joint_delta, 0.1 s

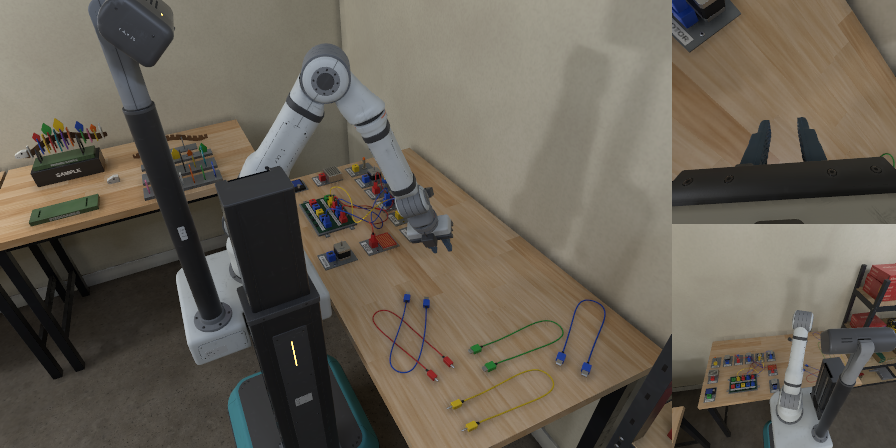R joints 112 28 128 100 14 8, -83 -480 101, 5 -48 -88, -61 -71 35, 31. Torso joints 497. Base. Camera -868 101 910, 76 -27 -60, -38 -92 -7

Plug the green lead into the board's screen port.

R494501482521339502500
